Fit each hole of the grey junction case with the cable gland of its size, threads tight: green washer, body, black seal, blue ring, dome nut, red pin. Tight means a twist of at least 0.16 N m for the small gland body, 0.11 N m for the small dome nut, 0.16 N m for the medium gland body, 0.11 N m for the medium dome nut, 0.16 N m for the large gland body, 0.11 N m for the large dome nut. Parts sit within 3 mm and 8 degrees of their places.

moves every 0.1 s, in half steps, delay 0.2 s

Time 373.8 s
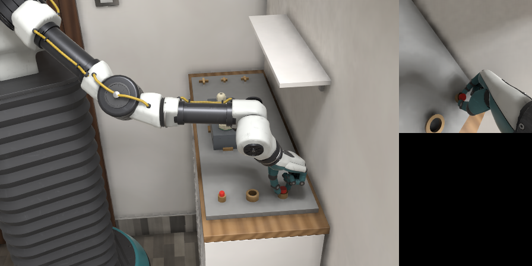C533 R544690476501600500589499545007t515530625i515560626m506543574r490540566l479539559e447627486

R494492501t501511497i502489496m500500497r500500497
R495470503t501512497i502488496m500500497r500500497l501500497
R494446510m500500497r500500497
R494430538m500500497r500500497l500500498
R492430574m500500497r500500497l500500498
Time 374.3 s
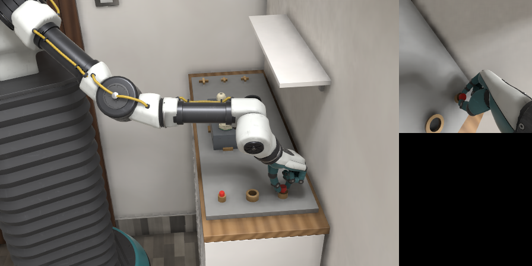C533 R544688476501600499589499545005t515531624i516559625m507544570r490540562l479539556e446628485

R491442605
R491460619m500500497r500501497l500501498
R490472624
R488476624m500500497l500501498
R479476624m500501498r499501499
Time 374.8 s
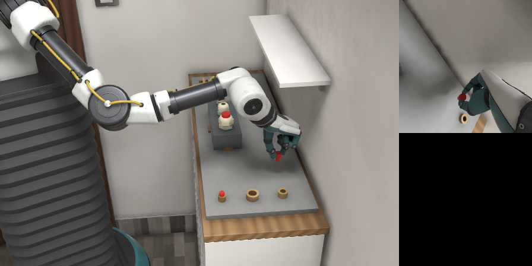C533 R542675496501600499589499545005t515531624i516559625m507544566r491540558l479540553e441632483

R468476620
R452478614
R441478610t502512497r500501499l500501500
R430480606
R425480601
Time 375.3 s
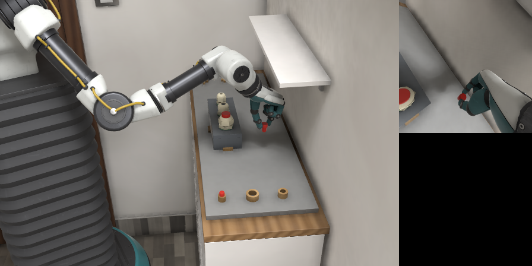C533 R536670525501600499589499545006t515531624i516559625m507545563r490541557l478541551e439642496

R423482600
R424482598
R430486590
R436490580
R452500558
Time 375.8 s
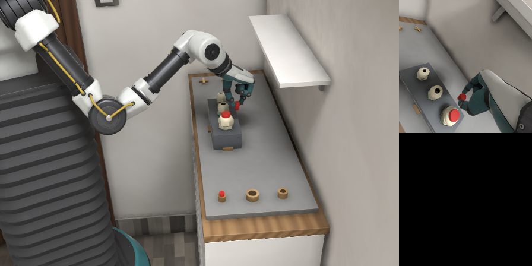C533 R518666549502600500589499545006t515531624i516559625m507545563r490542556l478542551e430654513

R470508538
R486508518
hold
R498498500
hold
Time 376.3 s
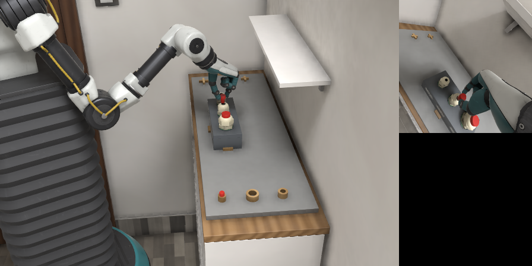C533 R510667559501600499589499545006t515531624i516559625m507545563r490542556l478542551e423658528

hold
hold
hold
R498498500
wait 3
R499496502
R500498502
R502500501
R500504502
R499508502
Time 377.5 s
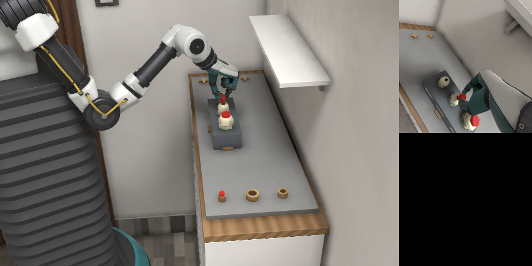C533 R510668559501600500589499545006t515531624i516559625m507545563r490542556l478542551e423658528

R499510502
R498510500
R498510500
R496510501
R498510500
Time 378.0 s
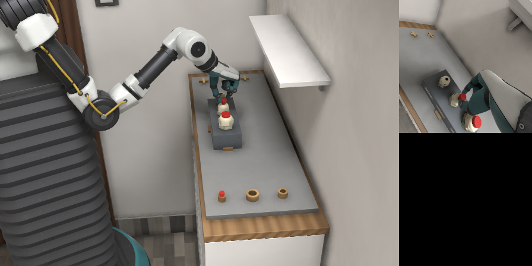C533 R511670559501600500589499545006t515531624i516559625m507545563r490542556l478542551e422658528

R498508500
R498504500
hold
hold
Rt502507498i501493498r500501500
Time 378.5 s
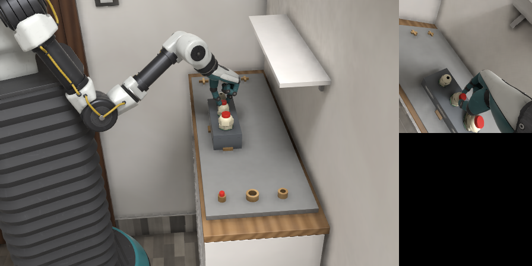C533 R511672559501600500589499545006t515531624i516559625m507545563r490542556l478542551e421659527

Rt500501500i500499500r500500499
Rt500498500i500502500r500499500
Rt500496500i500504500r500499500
Rt500493500i500508500m500500502r500500502l500499501
Rt500493500i499509500m500499505r500499504l500500503
R499496502t500496500i499505500m500499503r500499503l501498505
Rt500501500m500499507r500499506l500499503
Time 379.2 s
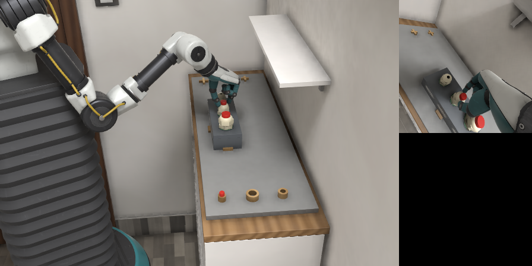C533 R511673559501600500589499545015t515525625i516566626m507545564r490542557l478541552e421659527

Ri500499500l501498503
Rm500500502r500500504l501499503
R496486501m499500502r500500502
R497464497500498500500m499500502r500500502l500500502
R496448481500492500500t500503499i500497499m500500503
